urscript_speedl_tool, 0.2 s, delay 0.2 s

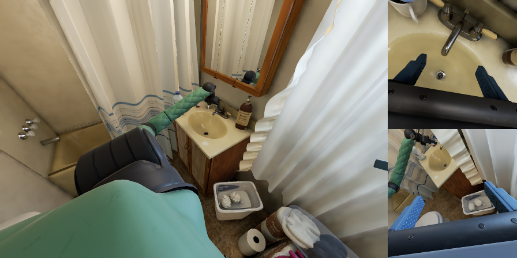R 498 284 174, -26 53 81, 94 33 8, 110. L 162 562 919, 30 88 37, 77 0 -63, 90. Camera 1495, 0 66 75, 100 0 0

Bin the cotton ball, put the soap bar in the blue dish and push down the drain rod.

speedl(in_tool([0.000, 0.000, 0.000, 0.00, 0.00, 0.00]), a=5) # right
rq_move(0) # right
speedl(in_tool([-0.131, 0.031, -0.095, 0.04, -0.11, -0.07]), a=5) # left
rq_move(0) # left
